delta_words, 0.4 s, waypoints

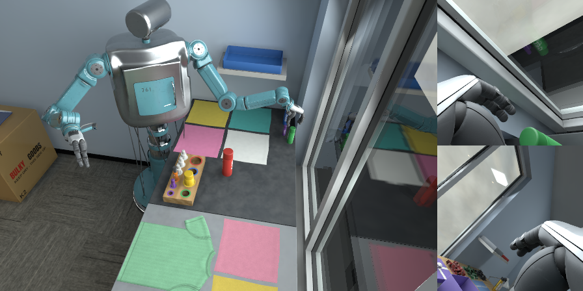R -465 810 770, 33 67 -67, 30 -74 -60, 96, tips 15 -12 123, 21 106 124, 4 106 125. L 440 1050 1328, 0 100 0, -93 0 -36, 57, tips 15 -11 124, 21 -82 125, 4 -83 126. Base. Camera 1193, 1 68 73, 100 -2 0

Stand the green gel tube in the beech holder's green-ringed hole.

R right 0t500500500i500500500 L down 61 near 1 tipaway 0 close 5t500498500i500503500m500503500 B500500500
